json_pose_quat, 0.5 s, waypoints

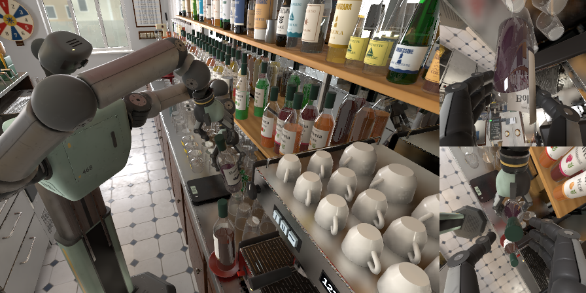R 451 220 457, 9 36 -93, 90 36 23, 58, tips 0 -39 145, 23 36 146, 0 37 146, -23 36 146. L 464 286 291, 30 -53 -79, 95 26 19, 62, tips 0 41 144, 23 -38 146, 0 -38 146, -23 -38 146. Camera 776 -424 850, -38 77 -52, 90 44 0
{"right": {"position": [0.451, 0.220, 0.457], "rotation": [0.064, -0.536, -0.822, -0.179], "gripper": 0.058, "thumb": [0.000, -0.039, 0.145], "index": [0.023, 0.036, 0.146], "middle": [0.000, 0.037, 0.146], "ring": [-0.023, 0.036, 0.146]}, "left": {"position": [0.464, 0.286, 0.291], "rotation": [0.299, 0.598, 0.735, -0.114], "gripper": 0.062, "thumb": [0.000, 0.041, 0.144], "index": [0.023, -0.038, 0.146], "middle": [0.000, -0.038, 0.146], "ring": [-0.023, -0.038, 0.146]}}

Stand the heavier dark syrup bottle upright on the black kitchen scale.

{"right": {"position": [0.450, 0.221, 0.451], "rotation": [0.064, -0.536, -0.822, -0.181], "gripper": 0.057, "thumb": [0.000, -0.038, 0.145], "index": [0.023, 0.035, 0.146], "middle": [0.000, 0.036, 0.146], "ring": [-0.023, 0.035, 0.146]}, "left": {"position": [0.464, 0.287, 0.293], "rotation": [0.302, 0.596, 0.735, -0.114], "gripper": 0.047, "thumb": [0.000, 0.008, 0.135], "index": [0.023, -0.017, 0.142], "middle": [0.000, -0.017, 0.142], "ring": [-0.023, -0.017, 0.142]}}
